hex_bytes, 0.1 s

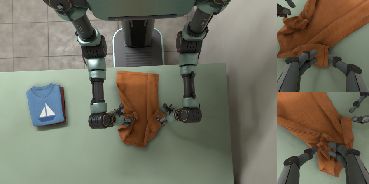R -55 1145 -58, 45 89 2, 76 -37 -54, 29, tips 0 -24 146, 12 22 147, -12 22 147. L 136 1158 -46, -41 91 -2, 56 27 78, 27, tips 0 23 145, 12 -22 147, -12 -22 147. Base. Camera 1215, 1 100 6, 100 -1 0

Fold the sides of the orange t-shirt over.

7F57F383F800800800C5F8008008008008008008008008007EB81183B800800800C77800800800800800800800800800800800800
